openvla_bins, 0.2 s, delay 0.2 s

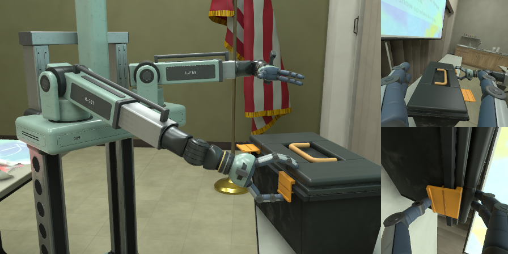R 244 153 1016, 93 35 -6, 34 -93 -16, 78, tips 0 -33 144, 12 63 146, -12 60 146. L 317 -172 1365, 16 29 -94, -98 -7 -18, 126, tips 0 75 145, 12 -74 147, -12 -74 147. Camera 578, -1 -97 -23

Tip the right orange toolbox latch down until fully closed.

127 117 126 124 121 154 168 128 125 128 128 133 128 128 133 128 128 128 128 128 128 128 255 128 128 128 128 128 128 128 128 128
